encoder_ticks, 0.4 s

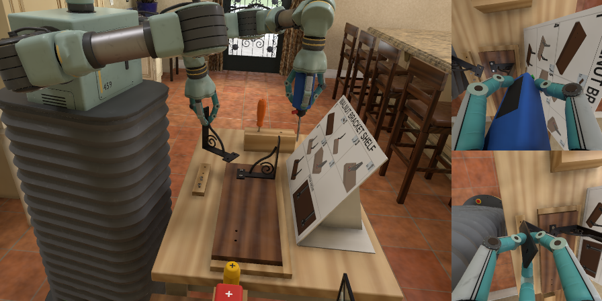R joints 104 -10 -100 115 -118 81 -55, 303 160 183, 12 17 -98, 92 -38 5, 2, tips 0 -9 144, 8 5 146, -7 6 146. L joints 97 29 -82 74 -134 128 39, 589 197 274, 0 0 -100, 78 63 0, 39, tips 0 23 145, 28 -17 145, -23 -15 145. Torso joints 386. Base. Camera 623 -744 589, -24 85 -47, 96 29 4
3237,1935,910,3354,710,2972,1427,2,0,-9,144,8,5,146,-7,6,146,3146,2376,1117,2887,526,3508,2488,39,0,23,145,28,-17,145,-23,-15,145,386,0,0,2048

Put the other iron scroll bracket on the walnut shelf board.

3251,1978,933,3349,746,3001,1461,36,0,14,129,-26,-17,109,28,-15,109,3148,2376,1117,2886,526,3510,2487,24,2,5,136,-18,1,115,15,-4,122,386,0,0,2048
